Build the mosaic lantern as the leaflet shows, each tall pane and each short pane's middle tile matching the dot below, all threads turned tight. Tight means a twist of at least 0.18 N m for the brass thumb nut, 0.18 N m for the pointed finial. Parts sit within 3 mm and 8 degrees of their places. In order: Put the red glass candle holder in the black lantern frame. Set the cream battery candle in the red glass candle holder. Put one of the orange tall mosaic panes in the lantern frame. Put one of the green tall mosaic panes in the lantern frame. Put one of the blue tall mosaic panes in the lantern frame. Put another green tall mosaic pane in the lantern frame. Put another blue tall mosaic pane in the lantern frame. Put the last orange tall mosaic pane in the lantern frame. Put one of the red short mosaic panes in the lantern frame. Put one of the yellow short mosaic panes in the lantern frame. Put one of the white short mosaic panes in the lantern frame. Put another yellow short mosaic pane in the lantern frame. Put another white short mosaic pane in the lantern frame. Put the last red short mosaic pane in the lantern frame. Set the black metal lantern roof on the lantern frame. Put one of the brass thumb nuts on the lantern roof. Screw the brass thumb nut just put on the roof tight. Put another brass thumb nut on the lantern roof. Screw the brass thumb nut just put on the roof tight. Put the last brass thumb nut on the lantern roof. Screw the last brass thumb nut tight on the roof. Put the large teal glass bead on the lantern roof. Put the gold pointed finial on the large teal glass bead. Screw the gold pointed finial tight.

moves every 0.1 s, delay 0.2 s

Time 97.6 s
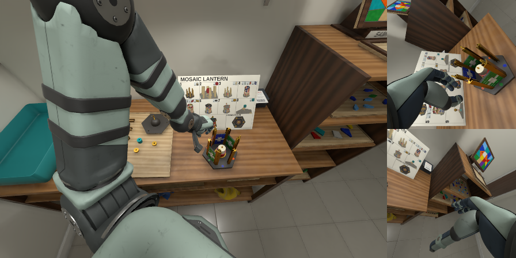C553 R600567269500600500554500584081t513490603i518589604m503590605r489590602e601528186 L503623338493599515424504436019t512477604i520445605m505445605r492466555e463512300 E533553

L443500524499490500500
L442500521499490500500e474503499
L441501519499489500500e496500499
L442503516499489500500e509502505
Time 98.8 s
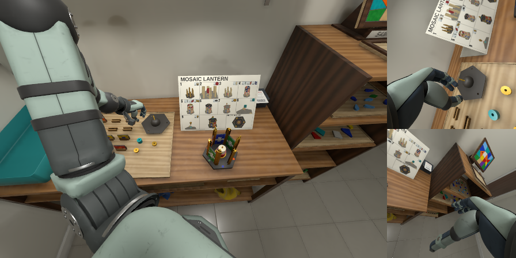C553 R600567269500600500554500584081t513490603i518589604m503590605r489590602e601528186 L432628362489599507459502409019t512477604i520445605m505445605r492466555e439522310 E533553

L454509507500491500500
L453509507500491499500
L453509508500491499500e483521509
L453509507500491500500e485523510
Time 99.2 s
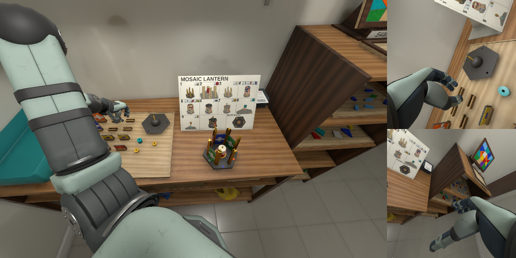C553 R600567269500600500554500584081t513490603i518589604m503590605r489590602e601528186 L410633365489599504473501404019t512477604i520445605m505445605r492466555e428530312 E533553

L453509507500491500500
L453509507500491500500
L453509507500491500500
L453509507500491500500
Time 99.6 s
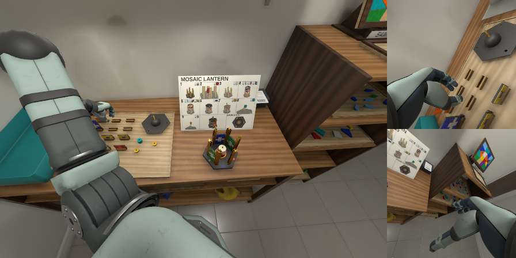C553 R600567269500600500554500584081t513490603i518589604m503590605r489590602e601528186 L390637369490600502486501401019t512477604i520445605m505445605r492466555e419540314 E533553

L455509507500492500500
L461511506500493500500
L471513504500494500500
L484514502
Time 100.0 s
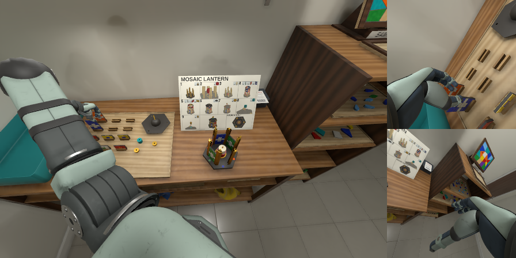C553 R600567269500600500554500584081t513490603i518589604m503590605r489590602e601528186 L369642372491600500499500400019t512477604i520445605m505445605r492466555e409553312 E533553

L495514500
L500509499
L501502498500499500500
hold
